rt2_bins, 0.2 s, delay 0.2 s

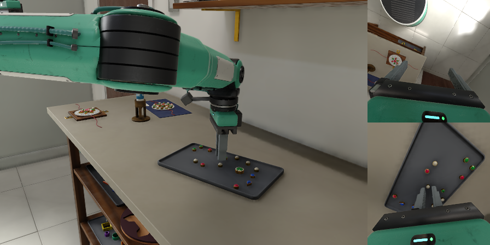R 555 -520 840, -1 1 -100, 68 74 0, 17. L 426 390 1112, 0 0 -100, 0 100 0, 110. Base. Camera -57 -948 1174, 70 64 -32, 67 -74 0

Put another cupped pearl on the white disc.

0 128 128 128 128 128 128 215 128 128 128 128 128 128 0 128 128 128
